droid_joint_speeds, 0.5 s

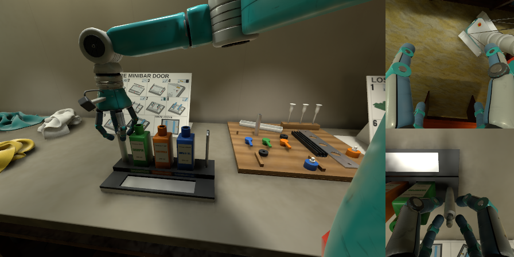R joints 80 41 -79 71 90 -80 54, 556 -200 925, 0 0 -100, 99 -13 0, 32, tips 0 -23 123, 23 0 123, 0 22 123, -23 0 123. L joints 89 78 -44 114 -61 115 -25, 347 300 1224, 0 0 -100, 0 -100 0, 126, tips 0 73 123, 73 0 123, 0 -73 123, -73 0 123. Torso joints 477. Base. Head -46 23. Camera 141 -66 1106, 64 -66 -39, -72 -70 0

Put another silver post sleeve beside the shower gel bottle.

[0.05, 0.03, 0.04, 0.03, 0.03, -0.07, 0.01, 0.75, 0.000, 0.000, 0.000, 0.000, 0.000, 0.000, 0.000, 0.000, 0.000, 0.000, 0.000, 0.000, 0.00, 0.00, 0.00, 0.00, 0.00, 0.00, 0.00, 0.00, 0.000, 0.000, 0.000, 0.000, 0.000, 0.000, 0.000, 0.000, 0.000, 0.000, 0.000, 0.000, 0.000, 0.000, 0.000, 0.000, 0.00, 0.00]
